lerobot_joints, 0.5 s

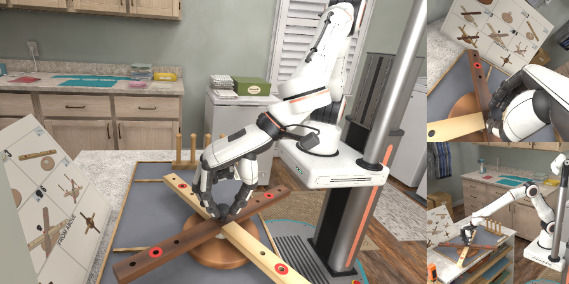R joints -50 24 95 -59 57 72, 554 433 101, 1 1 -100, 98 -18 1, 22, tips 22 43 176, 35 83 178, 9 89 178, -14 61 79, -32 60 72. Torso joints 483. Camera 672 878 448, -17 -91 -39, -98 16 6
{"j1.pos": -50.5, "j2.pos": 24.3, "j3.pos": 95.0, "j4.pos": -59.4, "j5.pos": 57.2, "j6.pos": 72.2, "grip.pos": 16, "thumb_x.pos": 22.2, "thumb_y.pos": 43.1, "thumb_z.pos": 176.1, "index_x.pos": 34.7, "index_y.pos": 83.3, "index_z.pos": 177.9, "middle_x.pos": 8.5, "middle_y.pos": 88.5, "middle_z.pos": 178.1, "ring_x.pos": -14.2, "ring_y.pos": 61.0, "ring_z.pos": 79.2, "little_x.pos": -31.6, "little_y.pos": 60.0, "little_z.pos": 71.9, "t1.pos": 482.6}

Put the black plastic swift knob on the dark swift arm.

{"j1.pos": -52.8, "j2.pos": 42.8, "j3.pos": 65.7, "j4.pos": -68.1, "j5.pos": 106.9, "j6.pos": 85.4, "grip.pos": 5, "thumb_x.pos": 24.8, "thumb_y.pos": 73.8, "thumb_z.pos": 165.5, "index_x.pos": 31.0, "index_y.pos": 67.2, "index_z.pos": 171.8, "middle_x.pos": 7.9, "middle_y.pos": 70.9, "middle_z.pos": 170.5, "ring_x.pos": -14.4, "ring_y.pos": 61.3, "ring_z.pos": 78.9, "little_x.pos": -31.1, "little_y.pos": 60.1, "little_z.pos": 72.0, "t1.pos": 482.7}
